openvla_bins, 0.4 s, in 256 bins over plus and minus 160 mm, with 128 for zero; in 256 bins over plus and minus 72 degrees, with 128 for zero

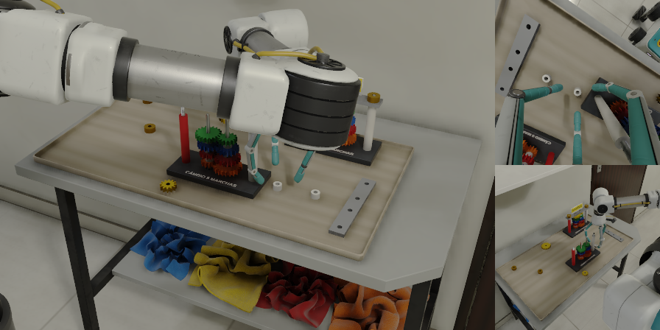R 61 14 1230, 0 83 55, -90 -24 36, 69, tips 0 -41 199, 35 21 199, -36 20 200. Base. Camera 739, 0 -83 -55

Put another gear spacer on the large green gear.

128 133 132 128 128 128 73 128 136 128 120 123 128 136 123 128 128 128 128
